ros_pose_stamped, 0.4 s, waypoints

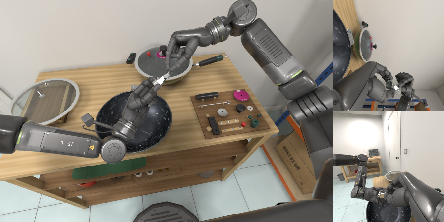R 444 -94 336, -48 54 -69, 54 80 26, 0, tips 17 44 124, 19 53 125, 6 45 63, -10 43 56, -22 41 51. L 428 -43 294, 18 -79 59, -95 1 30, 23, tips 15 -25 124, 24 -62 125, 7 -64 126, -10 -40 66, -21 -39 60. Base. Head -10 52. Camera 67 -14 630, 60 -11 -79, -17 -98 0
right_pose: {position: {x: 0.4443, y: -0.0940, z: 0.3355}, orientation: {x: -0.221, y: -0.893, z: -0.224, w: 0.322}}
right_gripper: {position: 0.0000}
right_thumb: {thumb_x: 0.0166, thumb_y: 0.0436, thumb_z: 0.1237}
right_index: {index_x: 0.0188, index_y: 0.0535, index_z: 0.1249}
right_middle: {middle_x: 0.0064, middle_y: 0.0448, middle_z: 0.0630}
right_ring: {ring_x: -0.0103, ring_y: 0.0427, ring_z: 0.0562}
right_little: {little_x: -0.0221, little_y: 0.0413, little_z: 0.0513}
left_pose: {position: {x: 0.4277, y: -0.0431, z: 0.2941}, orientation: {x: 0.402, y: -0.212, z: 0.579, w: 0.677}}
left_gripper: {position: 0.0227}
left_thumb: {thumb_x: 0.0153, thumb_y: -0.0252, thumb_z: 0.1244}
left_index: {index_x: 0.0240, index_y: -0.0621, index_z: 0.1255}
left_middle: {middle_x: 0.0068, middle_y: -0.0638, middle_z: 0.1259}
left_ring: {ring_x: -0.0099, ring_y: -0.0402, ring_z: 0.0659}
left_little: {little_x: -0.0210, little_y: -0.0390, little_z: 0.0599}
base: {forward: 0.0000, left: 0.0000, turn_left: 0.000}
head: {pan: -0.174, tilt: 0.909}

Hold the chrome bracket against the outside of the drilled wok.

right_pose: {position: {x: 0.4443, y: -0.0941, z: 0.3354}, orientation: {x: -0.221, y: -0.893, z: -0.224, w: 0.322}}
right_thumb: {thumb_x: 0.0201, thumb_y: 0.0555, thumb_z: 0.1189}
right_index: {index_x: 0.0194, index_y: 0.0403, index_z: 0.1190}
right_middle: {middle_x: 0.0064, middle_y: 0.0448, middle_z: 0.0635}
right_ring: {ring_x: -0.0104, ring_y: 0.0429, ring_z: 0.0558}
right_little: {little_x: -0.0216, little_y: 0.0413, little_z: 0.0520}
left_pose: {position: {x: 0.4275, y: -0.0431, z: 0.2942}, orientation: {x: 0.402, y: -0.212, z: 0.579, w: 0.677}}
left_gripper: {position: 0.0064}
left_thumb: {thumb_x: 0.0161, thumb_y: -0.0329, thumb_z: 0.1229}
left_index: {index_x: 0.0232, index_y: -0.0601, index_z: 0.1251}
left_middle: {middle_x: 0.0063, middle_y: -0.0601, middle_z: 0.1243}
left_ring: {ring_x: -0.0099, ring_y: -0.0402, ring_z: 0.0634}
left_little: {little_x: -0.0210, little_y: -0.0389, little_z: 0.0574}
base: {forward: 0.0000, left: -0.0001, turn_left: 0.000}
